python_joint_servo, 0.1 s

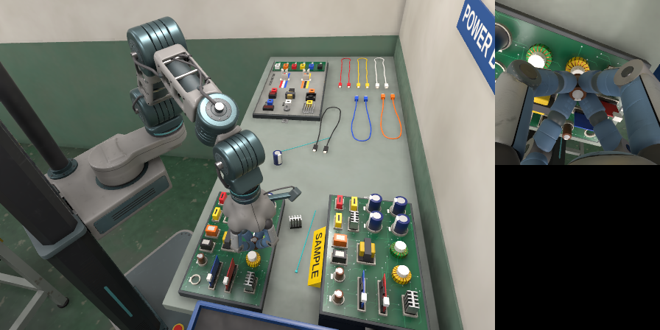R joints 13 87 32 90 0 58 74, 149 -464 914, 0 -1 -100, -99 -11 0, 11, tips 0 -15 155, 15 0 155, 0 15 155, -15 0 155. Torso joints 581. Base. Camera -103 -795 1531, 46 57 -68, 70 -70 -12
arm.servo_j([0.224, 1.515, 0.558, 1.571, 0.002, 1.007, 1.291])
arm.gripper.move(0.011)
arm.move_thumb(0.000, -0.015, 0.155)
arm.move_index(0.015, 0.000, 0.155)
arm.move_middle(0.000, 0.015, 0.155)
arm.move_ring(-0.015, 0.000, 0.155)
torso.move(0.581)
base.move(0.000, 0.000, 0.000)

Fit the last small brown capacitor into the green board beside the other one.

arm.servo_j([0.236, 1.646, 0.493, 1.669, 0.021, 0.979, 1.307])
arm.gripper.move(0.001)
arm.move_thumb(0.000, 0.009, 0.139)
arm.move_index(-0.021, 0.000, 0.126)
arm.move_middle(0.000, -0.021, 0.126)
arm.move_ring(0.022, 0.000, 0.126)
